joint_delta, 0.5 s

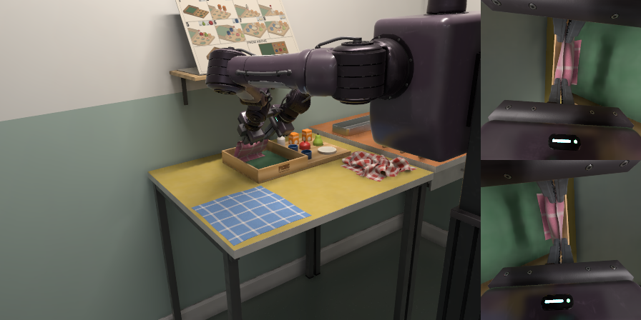R joints 93 11 -119 70 -32 -22 54, 716 0 100, 70 17 -69, 70 0 71, 3. L joints 90 27 -113 78 -30 -22 41, 716 89 99, 69 -17 -70, -71 0 -71, 2. Torso joints 699. Base. Camera -454 793 539, 81 -47 -35, -52 -85 -6

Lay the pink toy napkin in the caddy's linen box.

R483514509540473493518499 L483515506538469494520499 B500500500
